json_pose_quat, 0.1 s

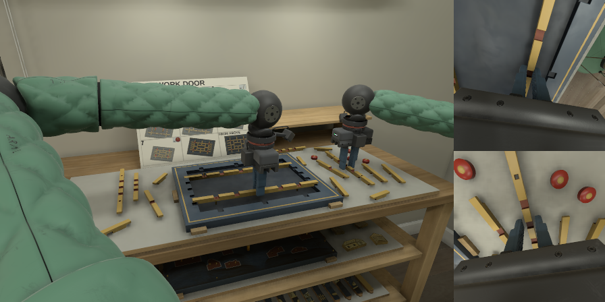R 727 -342 28, 0 0 -100, -7 -100 0, 22. L 639 -1 47, 0 1 -100, -100 1 0, 12. Base. Camera 65 253 416, 88 -26 -39, -29 -96 -1
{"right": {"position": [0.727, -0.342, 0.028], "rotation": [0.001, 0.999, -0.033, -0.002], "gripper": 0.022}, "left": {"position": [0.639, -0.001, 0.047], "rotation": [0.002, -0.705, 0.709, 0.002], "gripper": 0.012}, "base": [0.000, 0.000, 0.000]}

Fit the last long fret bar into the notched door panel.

{"right": {"position": [0.727, -0.343, 0.028], "rotation": [0.001, 0.999, -0.033, -0.001]}, "left": {"position": [0.639, -0.001, 0.039], "rotation": [0.000, -0.706, 0.708, 0.001], "gripper": 0.000}}
